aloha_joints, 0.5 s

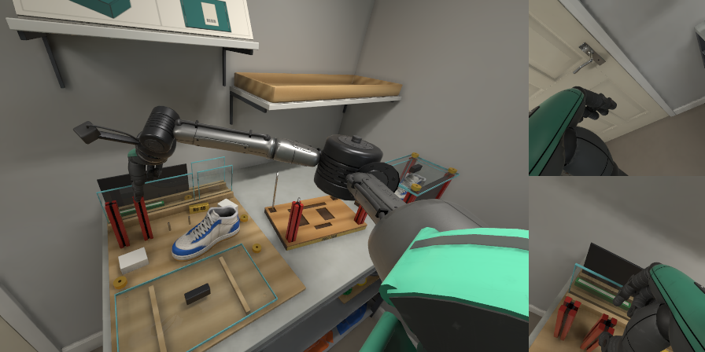R joints 92 45 -81 94 58 -66 69, 632 -136 166, 7 24 -97, 98 -18 3, 22, tips 15 21 124, 15 73 126, 6 43 74, -10 40 66, -21 39 60. L joints 90 67 -38 116 79 -106 40, 445 286 370, 0 1 -100, -100 0 0, 96, tips 15 12 123, 21 -106 124, 4 -106 125, -13 -107 122, -28 -104 102. Torso joints 238. Base. Head -42 26. Camera 128 -61 493, 61 -60 -52, -66 -75 9
[1.572, 1.164, -0.664, 2.025, 1.383, -1.848, 0.699, 1.00, 0.015, 0.012, 0.123, 0.021, -0.106, 0.124, 0.004, -0.106, 0.125, -0.013, -0.107, 0.122, -0.028, -0.104, 0.102, 1.604, 0.778, -1.408, 1.641, 1.008, -1.146, 1.199, 0.23, 0.015, 0.021, 0.124, 0.015, 0.073, 0.126, 0.006, 0.043, 0.074, -0.010, 0.040, 0.066, -0.021, 0.039, 0.060, 0.238, 0.000, 0.000, 0.000, -0.728, 0.451]

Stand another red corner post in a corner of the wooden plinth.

[1.572, 1.164, -0.664, 2.025, 1.383, -1.849, 0.699, 1.00, 0.015, 0.012, 0.123, 0.021, -0.106, 0.124, 0.004, -0.106, 0.125, -0.013, -0.107, 0.122, -0.028, -0.104, 0.102, 1.549, 0.782, -1.427, 1.651, 0.944, -1.101, 1.230, 0.23, 0.015, 0.021, 0.124, 0.015, 0.073, 0.126, 0.006, 0.043, 0.074, -0.010, 0.041, 0.066, -0.021, 0.040, 0.059, 0.238, 0.000, 0.000, 0.000, -0.728, 0.451]
